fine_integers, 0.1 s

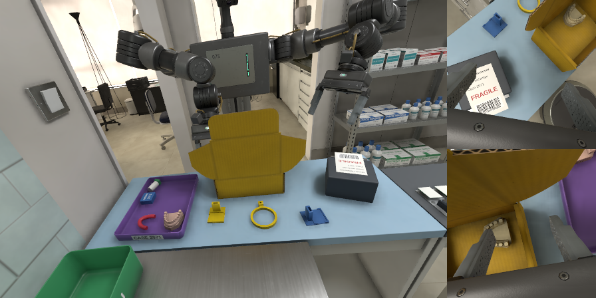R 598 -87 121, 46 -1 -89, -3 -100 -1, 70. L 577 275 225, 31 -45 -84, -82 -58 0, 110. Base. Camera 1136 12 464, -87 -10 -49, -3 99 -14
59791,-8672,12132,30502,-493,7462,7031,57711,27483,22511,24724,-12804,7281,11000,0,0,0

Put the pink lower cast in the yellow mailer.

59947,-14628,11744,30572,-1297,6590,7259,57713,27496,22487,24734,-12806,7278,11000,12,0,-3
